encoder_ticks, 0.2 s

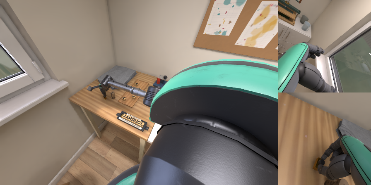R joints 39 33 -33 62 25 -52 32, 625 -357 40, 2 0 -100, 96 -29 2, 5, tips 15 32 124, 15 61 125, 6 44 74, -10 40 66, -22 39 59. L joints 69 97 -18 139 50 -112 154, 346 445 625, 94 24 -24, 28 -95 14, 96, tips 15 12 123, 21 -106 124, 4 -106 125, -13 -107 122, -28 -104 102. Torso joints 344. Base. Head -52 42. Camera 67 -66 607, 43 -59 -68, -79 -61 3
2492,2426,1676,2755,2334,1458,2417,5,15,32,124,15,61,125,6,44,74,-10,40,66,-22,39,59,2832,3154,1843,3627,2613,774,3805,96,15,12,123,21,-106,124,4,-106,125,-13,-107,122,-28,-104,102,344,0,0,2048,1451,2523

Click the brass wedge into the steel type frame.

2491,2426,1676,2754,2333,1459,2418,0,16,41,122,16,52,123,6,44,73,-10,40,65,-22,39,59,2832,3154,1844,3627,2612,773,3805,96,15,12,123,21,-106,124,4,-106,125,-13,-107,122,-28,-104,102,344,0,0,2048,1452,2523
